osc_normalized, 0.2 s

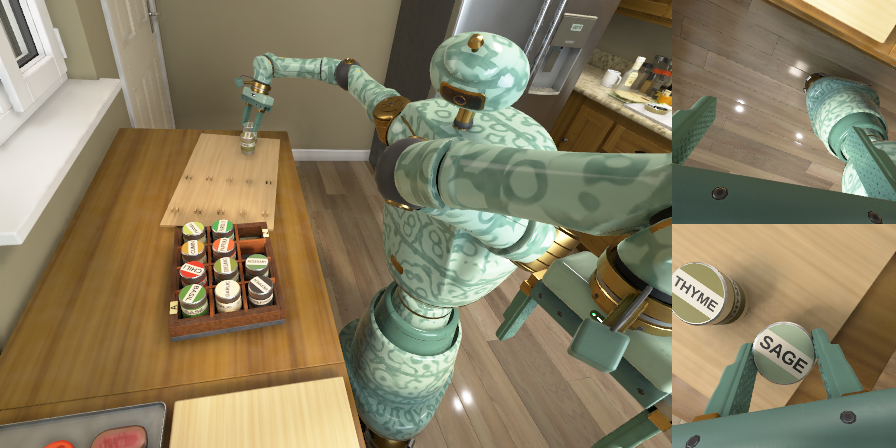R 374 -705 71, 33 17 -93, 46 -89 1, 47. L 348 451 338, 0 0 -100, 0 -100 0, 110. Base. Camera 651 509 649, -39 -68 -63, -91 40 13

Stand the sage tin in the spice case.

[-0.003, -0.001, 0.075, 0.000, 0.000, 0.000, 0.33, 0.000, 0.000, 0.000, 0.000, 0.000, 0.000, -1.00, 0.000, 0.000, 0.000]
